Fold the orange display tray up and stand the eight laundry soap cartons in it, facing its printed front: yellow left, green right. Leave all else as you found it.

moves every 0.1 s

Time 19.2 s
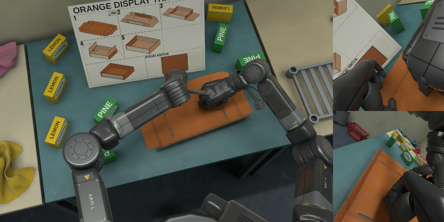C569 R537788364481598495406480472000t521544580i517549625m506544575r490541566l477539560e610761316 L513783377500600495491495401034t516485609i515417609m506456574r490460566l479461560e448728307

L507499478501507500500i502515497e488496496
L506506474500508500500e486500495
L503513474499507500500
Ri497513502 L497516479499505500500i500503502
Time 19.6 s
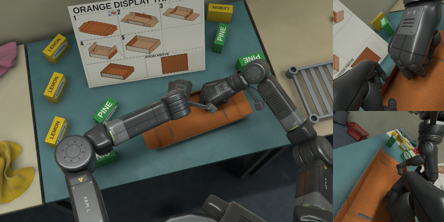C569 R537788364481598495406480472000t521544580i517549625m506544575r490541566l477539560e610761316 L516783367500600498481498402027t516485609i517432605m506456574r490460566l479461560e443727306

L495517483i499498503
L493515487i499495503
L493512491i499493503
L493508494i499494504
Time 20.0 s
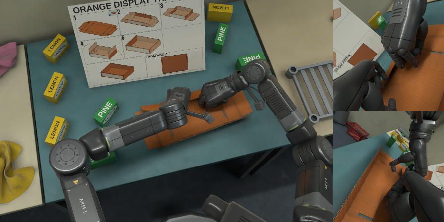C569 R537788364481598495406480472000t521544580i517549625m506544575r490541566l477539560e610761316 L515786363500600499480499402029t516485609i517427606m506456574r490460566l479461560e439729304

L494501497i498493504
L495492501i498494504
L495484505i498494503
L489481508502503499500t499504505i498491508
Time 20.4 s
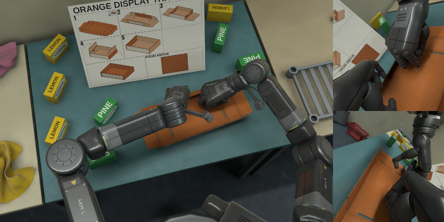C569 R537788364481598495406480472000t521544580i517549625m506544575r490541566l477539560e610761316 L513781363500600498480498402033t516486609i515419611m506456574r490460566l479461560e438727304

L480483511509509498500t499508511i499485514e475492488
L469487514515515495500t499511514i500489513e460498478
L462488516519519492500t500508510i501496507
L458488518521522490500t501504505i501502502
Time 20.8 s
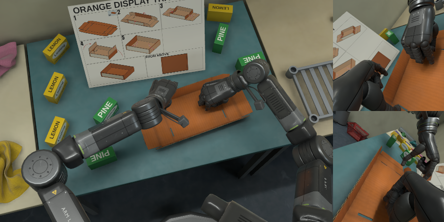C569 R537788364481598495406480472000t521544580i517549625m506544575r490541566l477539560e610761316 L504776367507599515463516408051t515497623i514406625m506456574r490460566l479461560e425726296

L457488518521523489500t502501501
L463490516517520489500t501501500i500501500
L473493513512513491500t499501500
L484495510508508494500
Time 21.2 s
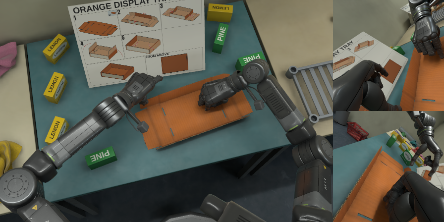C569 R537788364481598495406481472000t521544580i517549625m506544575r490541566l477539560e610761316 L490771373526591534446542428051t516498624i515408626m506456574r490460566l479461560e412726284

L488497508505507495500e495495495
L488497508504506496500e495504494
L491499506503504497500e497507496
Le499505498
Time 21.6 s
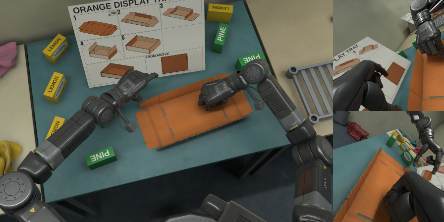C569 R537788364481598495406481472000t521544580i517549625m506544575r490541566l477539560e610761316 L486769375534586537443550435051t515498625i515408626m506456574r490460566l479461560e410726282

hold
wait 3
L500502503
L500503504
L500504505
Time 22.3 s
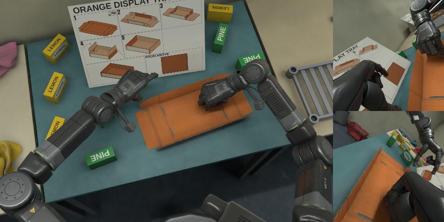C569 R537788364481598495406481472000t521544580i517549625m506544575r490541566l477539560e610761316 L486770376534586537443550435051t515498625i515408626m506456574r490460566l479461560e410727282

L501504504
hold
hold
hold
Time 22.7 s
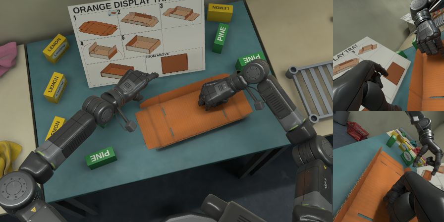C569 R537788364481598495406481472000t521544580i517549625m506544575r490541566l477539560e610761316 L486770376534586537443550435051t515498625i515408626m506456574r490460566l479461560e410727283

R500520501 L497517506500499500500
R501521499 L496530508
R502521497 L499530499
R502521496 L505516487500500501500
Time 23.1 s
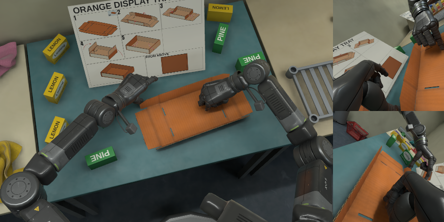C569 R537788364481598496406481473000t521544580i517549625m506544575r490541566l477539560e611761316 L486778377534586538443550435051t515498625i515408626m506456574r490460566l479461560e411733283

L509503481e494487496
R501521496i497513502 L511496483e494504493
L512494485e495520490
L511494487e497520491
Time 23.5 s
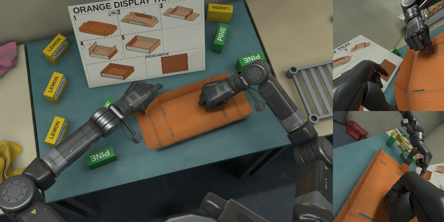C569 R537788364481598496406480473000t521544580i517550625m506544575r490541566l477539560e612762315 L490778369533587538443550435051t515498625i515408626m506456574r490460566l479461560e409733280

L514493488e499518493
L525493489
L537494493
L544498503t501500500
